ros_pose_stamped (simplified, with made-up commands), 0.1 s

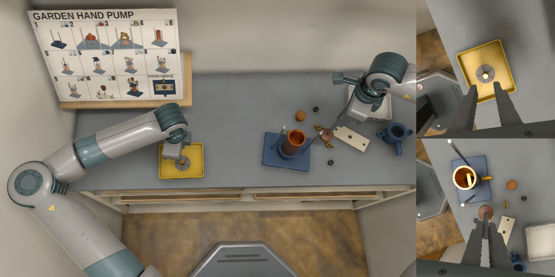R 580 -240 1051, -1 -1 -100, 88 -47 0, 11. L 530 253 936, 0 0 -100, 98 -18 0, 32. Base. Camera 208 165 1916, 35 -1 -94, -2 -100 0
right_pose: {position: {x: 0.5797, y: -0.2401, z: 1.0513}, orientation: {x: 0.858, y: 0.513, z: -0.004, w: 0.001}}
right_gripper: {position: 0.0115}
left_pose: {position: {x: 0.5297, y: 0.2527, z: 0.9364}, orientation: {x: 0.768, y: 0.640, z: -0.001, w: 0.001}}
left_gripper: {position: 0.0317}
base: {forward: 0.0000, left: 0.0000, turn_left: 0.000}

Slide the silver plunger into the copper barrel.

right_pose: {position: {x: 0.6017, y: -0.1828, z: 1.0949}, orientation: {x: 0.872, y: 0.490, z: -0.001, w: 0.003}}
right_gripper: {position: 0.0000}
left_pose: {position: {x: 0.5297, y: 0.2526, z: 0.9364}, orientation: {x: 0.768, y: 0.640, z: 0.000, w: 0.001}}
